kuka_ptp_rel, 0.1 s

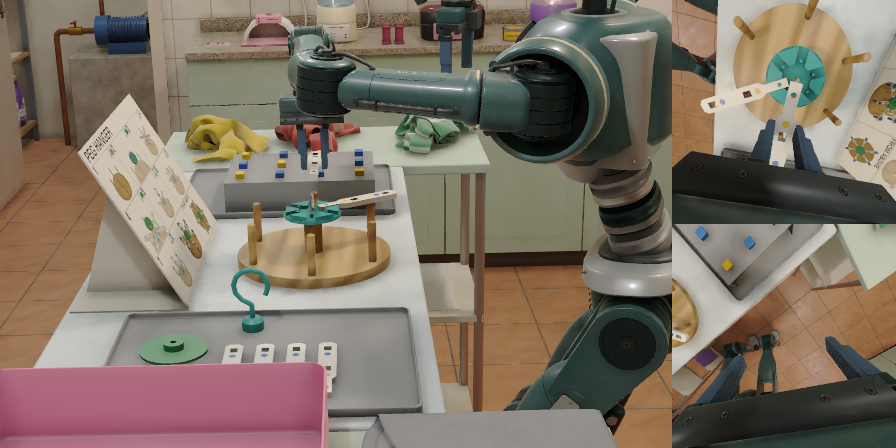R joints -13 127 23 116 -55 80 -145, 364 -313 275, 0 0 -100, 0 -100 0, 110. L joints 94 18 -90 80 -86 93 -3, 503 49 165, -2 1 -100, 91 42 -1, 25. Torso joints 385. Base. Camera -362 1761 697, 41 -85 -32, -90 -43 -3

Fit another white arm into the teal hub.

R: PTP_REL {A1 0.07, A2 -0.09, A3 -0.06, A4 0.04, A5 -0.04, A6 0.02, A7 -0.02}
L: PTP_REL {A1 -0.85, A2 -0.48, A3 -0.45, A4 -0.46, A5 -0.66, A6 -0.83, A7 0.01}
L: GRIP(0.0)
